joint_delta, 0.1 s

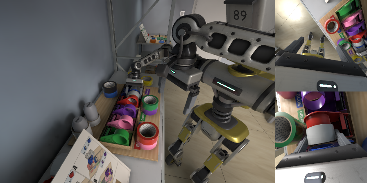R joints 96 104 -108 113 110 -56 -51, 353 -394 75, 35 44 -83, 77 -63 -1, 84. L joints 130 6 -99 74 129 -97 68, 402 -22 344, 0 0 -100, 0 -100 0, 110. Torso joints 449. Base. Camera 662 192 605, -41 -70 -59, -87 50 1

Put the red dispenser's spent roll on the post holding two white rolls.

R519509502503496480506486 L500501500502500501501500 B500500500
